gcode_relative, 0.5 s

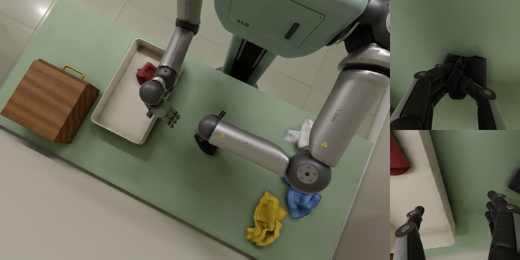R 396 -226 877, 6 1 -100, 10 99 1, 125, tips 0 -72 145, 23 70 147, 0 71 147, -23 71 147. L 381 -8 829, 0 0 -100, 28 96 0, 6, tips 0 10 144, 23 -9 146, 0 -13 147, -23 -8 146. Base. Camera 508 -5 1783, -12 -6 -99, -46 89 0

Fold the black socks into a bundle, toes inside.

T1 G91 G1 X0.0 Y0.0 Z0.0 A0.0 B0.0 C0.0 S124.4
T2 G91 G1 X-1.3 Y-5.6 Z-1.8 A0.0 B0.0 C0.0 S36.6
T2 M100 (thumb) 0.0 22.3 1.7
T2 M100 (index) 0.0 -15.9 0.5
T2 M100 (middle) 0.0 -16.9 0.1
T2 M100 (ring) 0.0 -18.3 0.6
